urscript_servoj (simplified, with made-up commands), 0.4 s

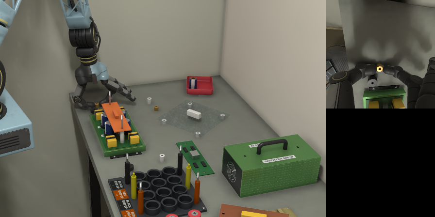R joints -34 36 -2 126 -21 13 65, 529 263 6, 13 -3 -99, 96 -23 14, 14, tips 0 -22 157, 30 124 157, 0 15 160, -30 124 157. Torso joints 541. Base. Camera -179 -1329 922, 46 75 -47, 86 -52 2
servoj([-0.5884, 0.6353, -0.0315, 2.2011, -0.3589, 0.2239, 1.1421])
rq_move(231)
set_thumb([0.000, -0.022, 0.157])
set_index([0.030, 0.124, 0.157])
set_middle([0.000, 0.015, 0.160])
set_ring([-0.030, 0.124, 0.157])
set_torso([0.541])
set_base([0.000, 0.000, 0.0000])

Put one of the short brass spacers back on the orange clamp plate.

servoj([-0.5918, 0.6372, -0.0353, 2.2009, -0.3601, 0.2210, 1.1439])
rq_move(255)
set_thumb([0.000, -0.018, 0.155])
set_index([0.030, 0.118, 0.163])
set_middle([0.000, 0.006, 0.155])
set_ring([-0.030, 0.118, 0.163])
set_base([0.000, 0.000, -0.0003])
